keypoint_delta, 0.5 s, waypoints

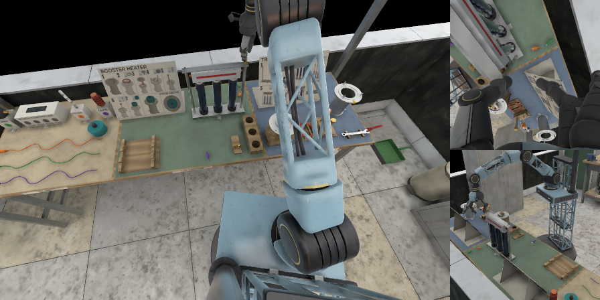R 111 577 861, -1 100 -1, 40 1 92, 47, tips 0 -38 176, 30 123 158, 0 33 178, -30 123 159. Camera 1687, 0 88 47, 100 0 0

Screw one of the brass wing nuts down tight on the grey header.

R531501467493500510505499491t500505499i500499500m500500500r500500500
